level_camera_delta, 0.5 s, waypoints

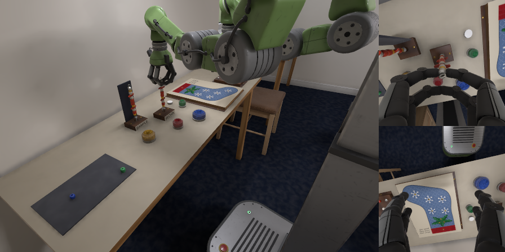R 167 289 947, 0 100 0, -67 0 -74, 126, tips 18 -74 147, 18 74 147, -18 74 147, -18 -74 147. L -121 327 828, 0 100 0, 74 0 67, 7, tips 19 12 130, 18 -11 130, -18 -5 129, -18 5 130. Base. Camera 495, -1 55 83, 100 2 0

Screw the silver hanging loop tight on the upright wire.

R500500500 L490500496500572500505t501504500i500497500m500498500r500502500 B500500500
